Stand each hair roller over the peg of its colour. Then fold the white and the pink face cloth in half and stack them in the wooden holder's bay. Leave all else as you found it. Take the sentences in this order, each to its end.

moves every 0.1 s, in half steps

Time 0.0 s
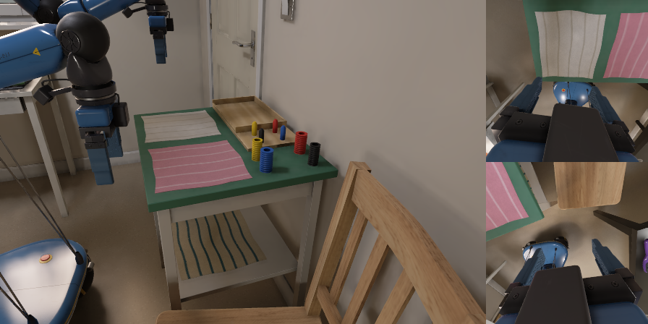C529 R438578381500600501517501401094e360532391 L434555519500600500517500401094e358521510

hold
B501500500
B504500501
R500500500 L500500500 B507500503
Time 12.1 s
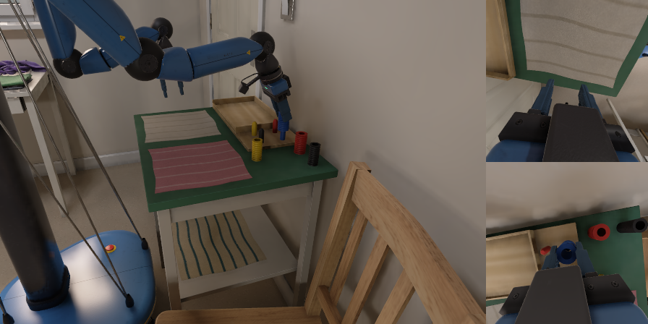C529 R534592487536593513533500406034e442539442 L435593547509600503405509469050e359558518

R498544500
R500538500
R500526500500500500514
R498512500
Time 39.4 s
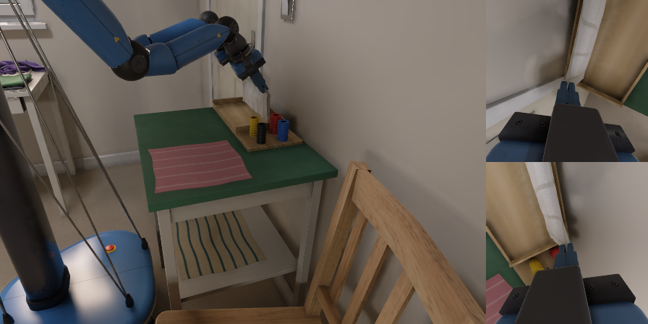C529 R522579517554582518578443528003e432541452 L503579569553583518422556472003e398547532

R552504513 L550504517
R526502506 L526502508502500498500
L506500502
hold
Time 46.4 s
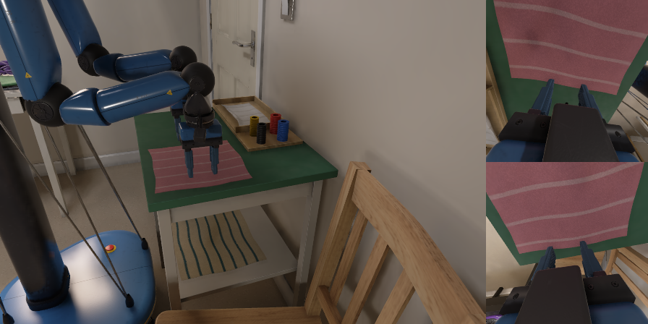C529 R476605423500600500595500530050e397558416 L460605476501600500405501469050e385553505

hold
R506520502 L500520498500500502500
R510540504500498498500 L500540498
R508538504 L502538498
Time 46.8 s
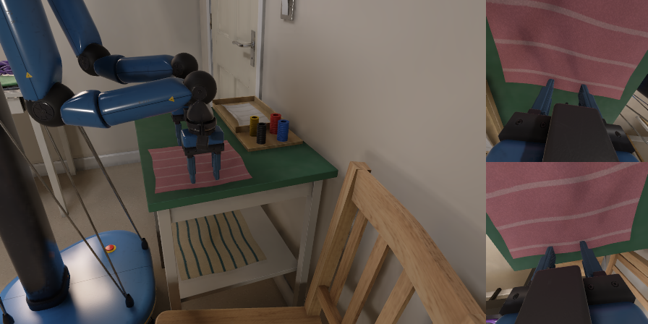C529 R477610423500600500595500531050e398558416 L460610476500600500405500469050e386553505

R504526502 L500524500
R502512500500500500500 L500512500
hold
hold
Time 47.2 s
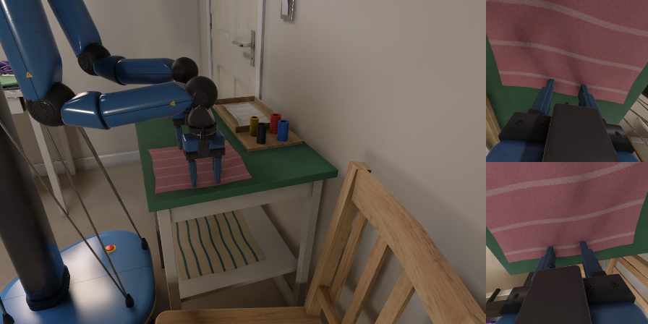C529 R477612423500600500595500531050e398558416 L460612476500600500405500469050e386553505

R500502500500500500490 L498504500500498500490
R500502500500498500490 L498502500500498500490
R500502500500498500490 L498502500500500502490
R500502500500500500490
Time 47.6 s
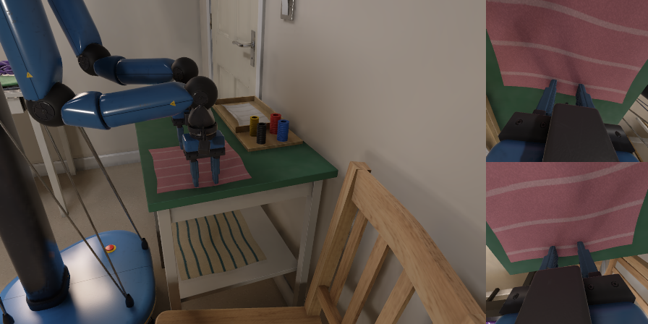C529 R477612423500600500595500532041e398558416 L460612476500600500405500469040e386553505

R500502500500500500490 L500502500500500500490
R500502500500500500490 L500502500500498500490
R500502500500500500490 L498502500500498500490
L498502500500500500490
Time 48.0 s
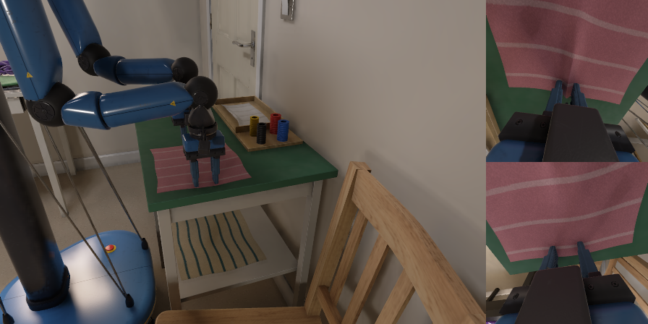C529 R477612423500600500595500532041e398558416 L460612476500600500405500468021e386553505

L500502502500500500490
R500502500500498500500 L500502502500500502490
L500502500500500502495
R500502500500500500490 L500502500500498500495
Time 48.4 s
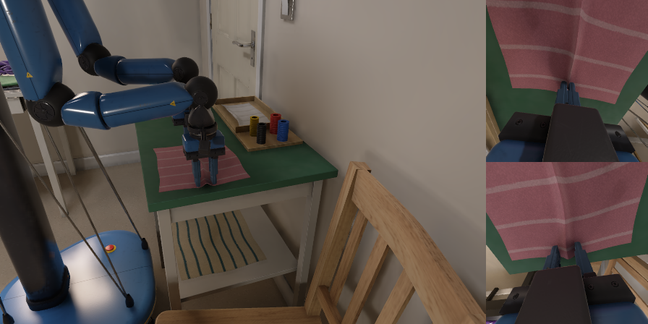C529 R477612423500600500594500533031e398558416 L460612476500600500405500468003e386553505

R500500498500500500490
R500500498500500500490 L498500502
R500498500500500500490 L498498502
R500496500500498500490 L500496500
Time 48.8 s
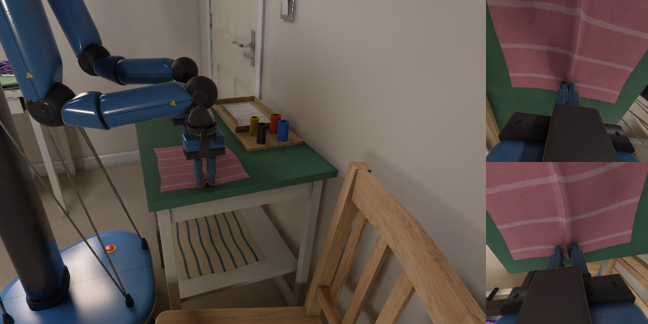C529 R477612423500600500594500533021e398558416 L460612476500600500406500467003e385553505

R500496500500498500490 L500496500
R500498500500500500493
R500498500500500500495
hold
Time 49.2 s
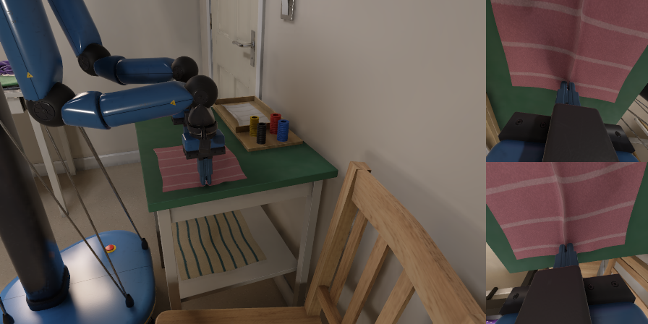C529 R477612423500600500594500534003e398558416 L460612476500600500406500467003e385553505

hold
hold
R500482502500504498500 L500482502500502498500
R500462506502506494500 L500462506502504496500
R502444518506502486500 L502442518506502488500
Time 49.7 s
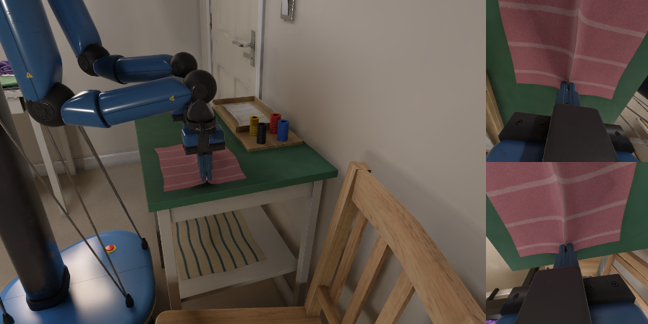C529 R478608424502600500595498531003e397558416 L460608476501600500405501468003e385553506

R504430530508500478500 L504428532508502478500
R504416540510500472500 L506418542510500472500
R507410550510500470500 L507412552510500468500
R507418564510500472500 L505418568510500472500
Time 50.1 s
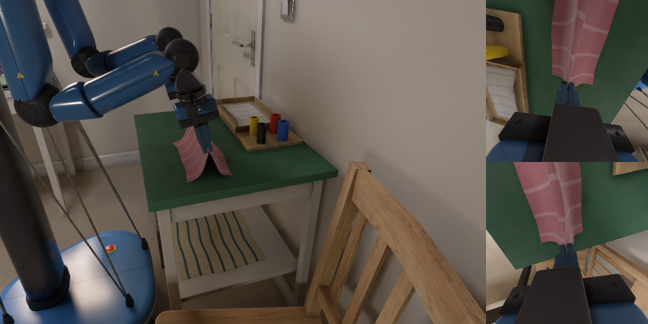C529 R479590432522597507592477531003e391558415 L461590485522597507407522470003e377556509

R505432580508500476500 L505432586510498476500
R505454598506498484500 L503454600508498482500
R505472610504498490500 L501472610504500490500
R503482614504500492500 L501482616504498494500
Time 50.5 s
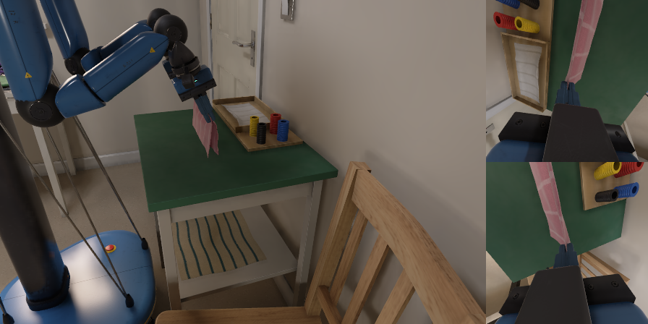C529 R479579453535593511588464530003e394558416 L462579506534593511412536470003e370557514

R501486616504500494500 L499486616504498494500
R501488616502498494500 L497488614504498494500
R501490614502498494500 L499488614504498494500
R507490614502498494500 L507488614504498494500
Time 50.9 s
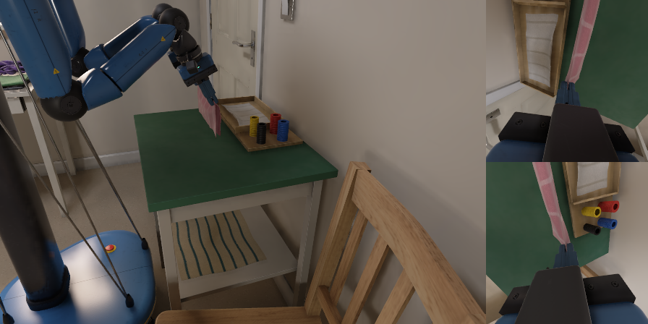C529 R480576478539591513586459530003e402557423 L461576531538591513414541470003e367558518

R519492612502498494500 L517490612504498494500
R543496602504500494500 L539494602504498492500
R565500589504500492500 L563500589504498492500
R585504571504498490500 L583504569504500490500
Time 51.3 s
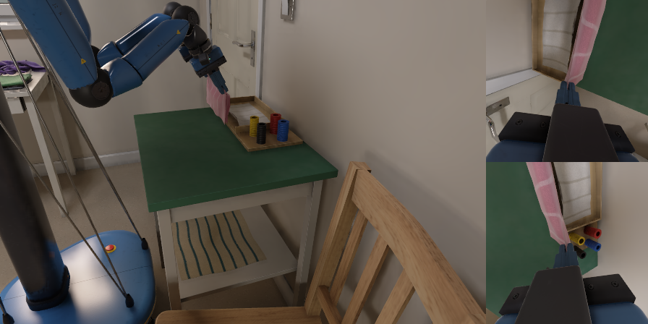C529 R488575501544589515584454530003e413553437 L470575554543589515416546470003e375556523

R597508555504500488500 L595506553506500490500
R604508543504500488500 L602508543506498490500
R604508539504500490500 L602508539504498488500
R602510539504500490500 L600508537504500488500
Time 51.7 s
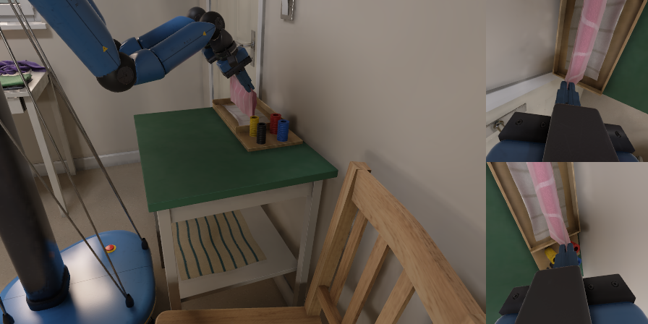C529 R510577512550585518580447528003e425546447 L491577565550585517420553471003e390551529

R596508535504500490500 L594508533504500490500
R576506527502500490500 L576506525504500492500
R554504519 L554502517504500494500
R528502508502500496500 L528500506
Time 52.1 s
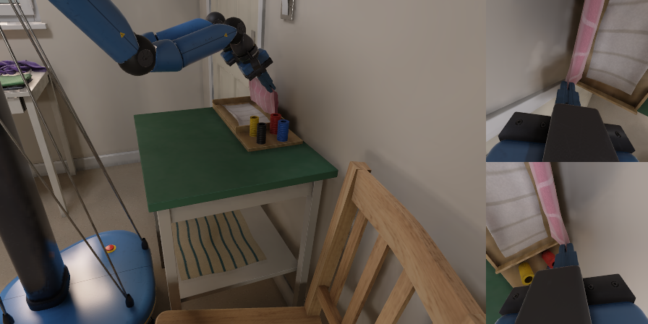C529 R527579519555581519577442527003e435538454 L508579572554582519423558473003e402544533

L508498498
R500500498 L500498496500500498500
hold
L500500498
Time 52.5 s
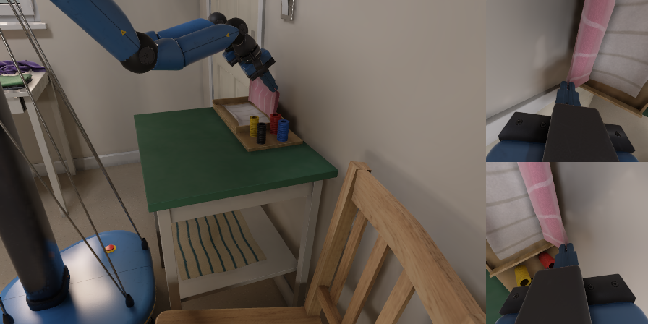C529 R528578519556581520576441527003e436538454 L509579572555581519423558473003e403544533

hold
hold
hold
hold
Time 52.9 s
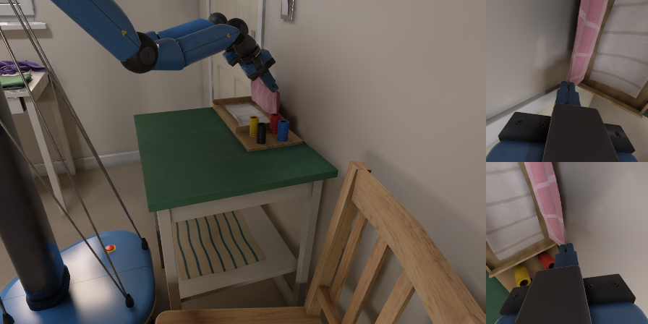C529 R528579519556581520576441527003e436538454 L509579572555581519423558473003e403544533

hold
hold
hold
hold
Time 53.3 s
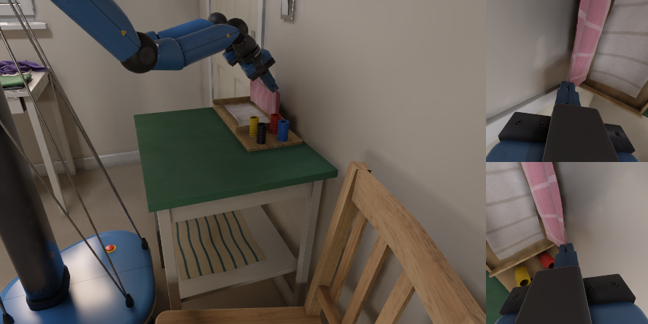C529 R528579519556581520576441527003e436538454 L509579572555581519424559473003e403544533

hold
hold
hold
hold
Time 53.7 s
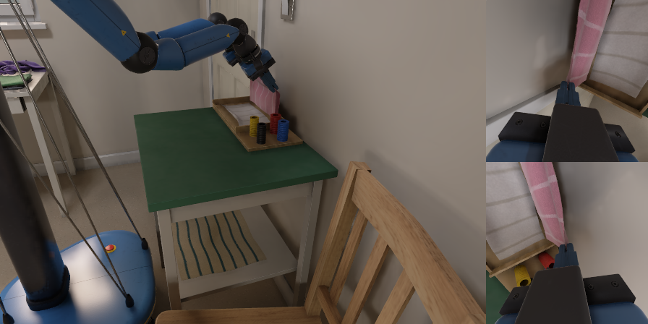C529 R528579519556581520576441527003e436538454 L509579572555581519424558473003e403544533

hold
hold
hold
hold
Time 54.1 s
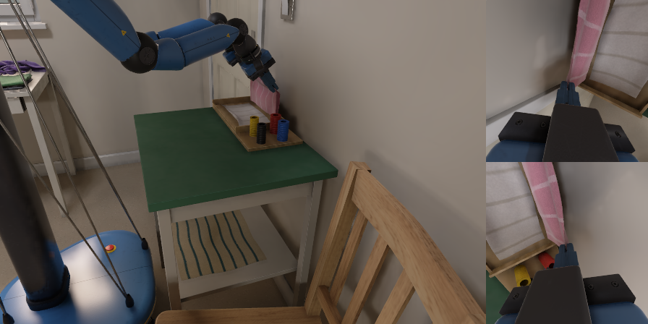C529 R528579519556581520576441527003e436538454 L509579572555581519424558473003e403544533

R498516498 L496516500
R494534496 L492532498
R482536492500498498500 L480536492502500496500
R470530490500498494500 L470530488502500494500
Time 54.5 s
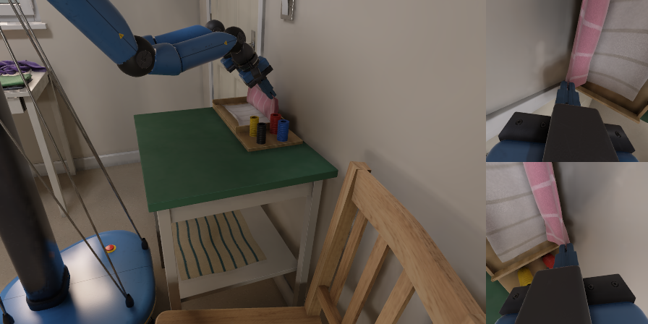C529 R525585518556580520575440527003e434540453 L506585571556580520424560473003e400546532

R462530486502500492500 L460530486502500492500
R458532484504500490500 L458532486504500490500
R456536484504500488500 L456536484506500488500
R458538484504500488500 L458536484506500488500
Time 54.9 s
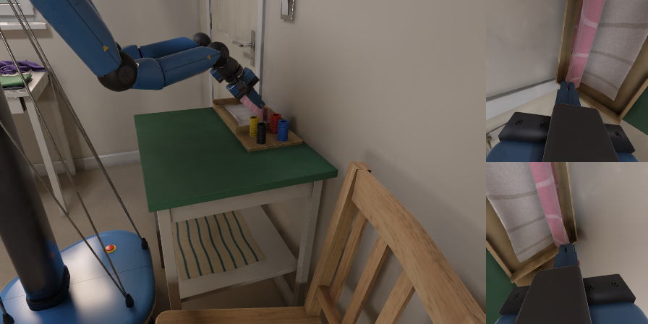C529 R517592515562576522571435526003e424547446 L498592568562576522429566475003e387552528

R460536484506500488500 L458536486504500488500
R458536484506500488500 L458536486504500488500
R458534486504500488500 L458534486504500488500
R462530486502500490500 L462530486504500490500
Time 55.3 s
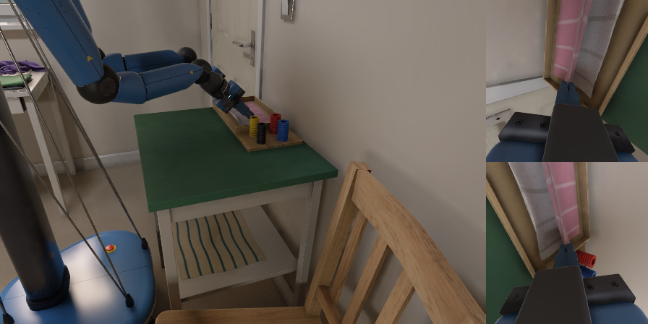C529 R507600511569568524564427523003e414553439 L488600564569568524436573477003e374556523

R468522488502500494500 L468522488
R474516490502500498513 L474516490500500498513
R486508494 L484508494
R496502498
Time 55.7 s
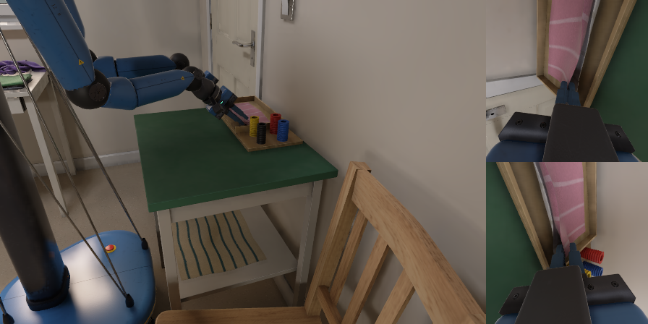C529 R502603510570567525563426522016e410555435 L483603562570567525437574478003e367558521

hold
hold
hold
L500500500
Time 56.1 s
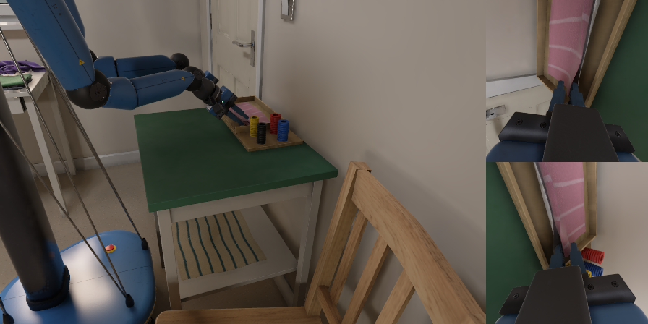C529 R502603510570567525563426523016e410555435 L483603563570567525437574478016e367558521

hold
hold
hold
R486488494 L488486496
R472474490 L474474490
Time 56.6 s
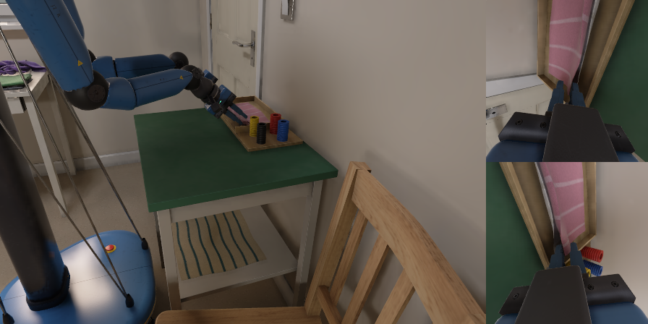C529 R500602509570567525563426523016e409555434 L482601562570567525437574478016e366558520

R466468488 L466468488
R464466486498500504500 L464466486500500504500
R456456484494500514500 L454456484496500514500
R446444481492500522540 L444444481492500522540
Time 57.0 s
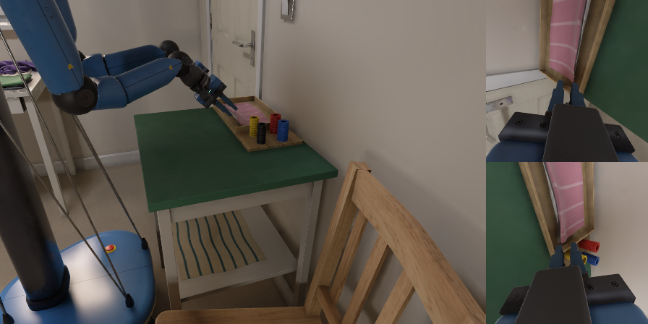C529 R491592506565572523568431525016e404557430 L472592559565572523432569476016e360558518

R432440469490502526540 L428440481490500526540
R420442459488502528540 L414442481488500528540
R414448453490500528540 L402448481488500530540
R413456449490500528540 L400454485490500528533
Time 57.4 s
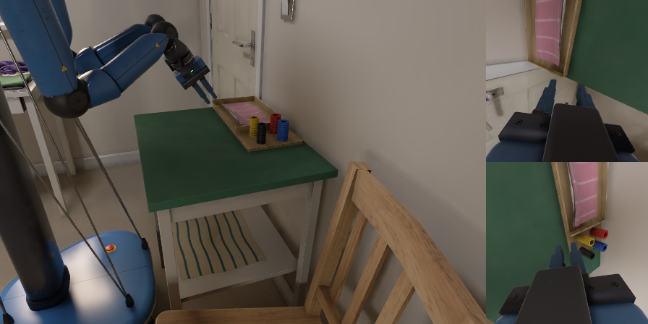C529 R473580496549585518580448529016e401557426 L453580554549586517419552472049e355558516

R430466457490500524540 L418466489492500522500
R450476469494500516540 L442478493494500516500
R474488484496500510533 L470488498498500510500
hold
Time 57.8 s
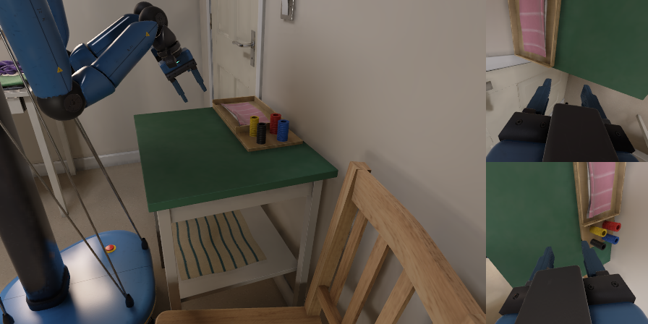C529 R464576491540591514585458531057e399558424 L442576553540590515415543470060e353558515

L500500500
hold
hold
hold
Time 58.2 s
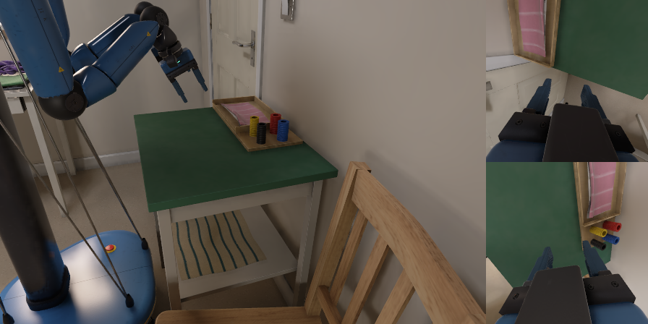C529 R464576491540591514585458531060e399558424 L442576553540590515415543470060e353558515

L500500500
hold
R500500500
hold
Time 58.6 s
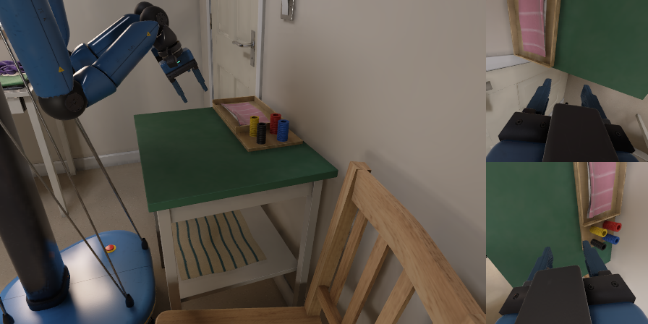C529 R464576491540591514585458531060e399558424 L442576553540590515415543470060e353558515

hold
hold
hold
hold
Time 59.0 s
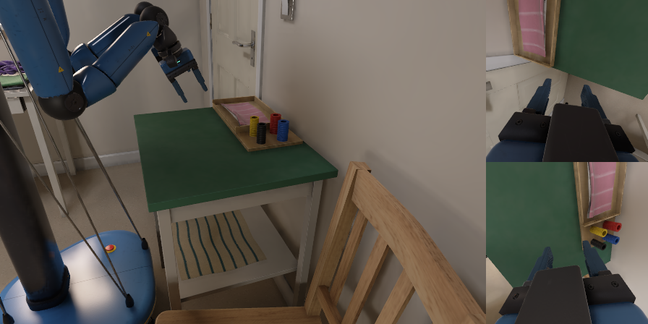C529 R464576491540591514585458531060e399558424 L442576553540590515415543470060e353558515

done
